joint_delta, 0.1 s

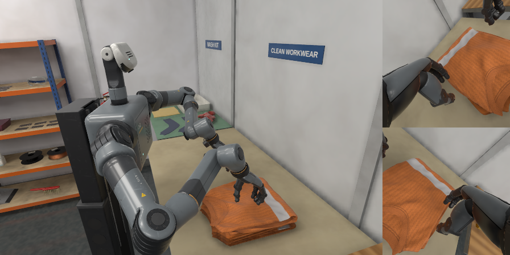R joints 37 59 -49 126 46 -76 51, 513 -129 194, -16 -4 -99, 94 29 -17, 56, tips 16 11 124, 27 83 125, 6 84 125, -16 82 121. L joints 62 66 -82 140 40 -80 97, 443 95 190, -15 0 -99, -99 -7 15, 40, tips 17 -18 123, 26 -75 124, 6 -75 124, -15 -75 121. Torso joints 733. Base. Camera 356 -856 791, -4 92 -38, 100 2 -6

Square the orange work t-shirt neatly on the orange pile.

R493504508483501523489531t500482500i501516500m500517500r498519500 L500500500501500499501500t500500500i500500500m500500500r500500500 B500500500
